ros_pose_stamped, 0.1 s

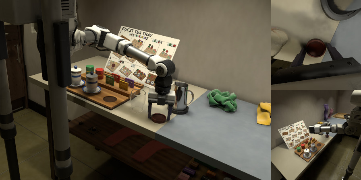R 584 -234 19, 0 0 -100, 50 -87 0, 73. Base. Camera -326 -719 611, 75 51 -42, 59 -80 7
pose: {position: {x: 0.5842, y: -0.2336, z: 0.0188}, orientation: {x: -0.966, y: -0.257, z: 0.002, w: 0.001}}
gripper: {position: 0.0731}
base: {forward: 0.0000, left: 0.0000, turn_left: 0.000}

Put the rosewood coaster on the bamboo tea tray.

pose: {position: {x: 0.5842, y: -0.2336, z: 0.0190}, orientation: {x: -0.966, y: -0.257, z: 0.002, w: 0.001}}
gripper: {position: 0.0550}
